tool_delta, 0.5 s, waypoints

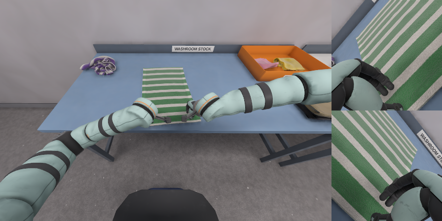R 116 442 308, 0 100 0, -10 0 100, 22, tips 13 23 104, 18 57 105, 4 58 105. L -65 441 289, 0 100 0, 10 0 -99, 24, tips 13 -22 104, 18 -58 105, 3 -59 106. Base. Head 0 40. Camera 1278, 0 80 60, 100 0 0

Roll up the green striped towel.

R499500522500500500504t500497501i500501500m500501499 L500500522500500500502t500502500i500500500m501499500 B500500500 E500500
